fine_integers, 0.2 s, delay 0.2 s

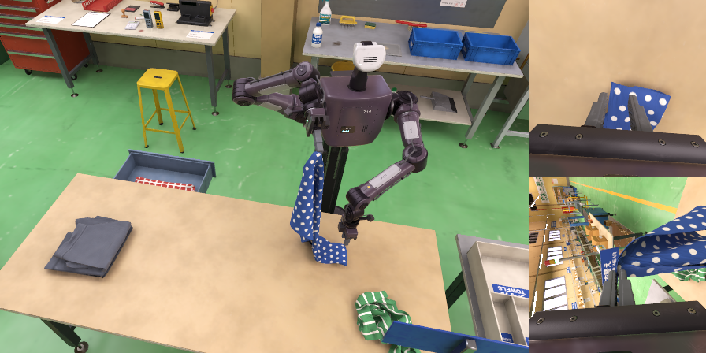R 512 -271 1453, 91 0 -40, -40 0 -91, 2. L 474 -71 860, 1 0 -100, 100 -5 1, 30. Base. Camera 1354 -541 2217, -69 8 -72, 10 99 1
51187,-27108,145308,-15063,15089,-9807,230,47406,-7072,85990,22720,21635,56,3007,0,0,0

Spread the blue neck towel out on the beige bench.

51181,-27090,145322,-15065,15084,-9814,445,47828,-7273,83608,23148,21284,-46,2707,-2,-7,-1
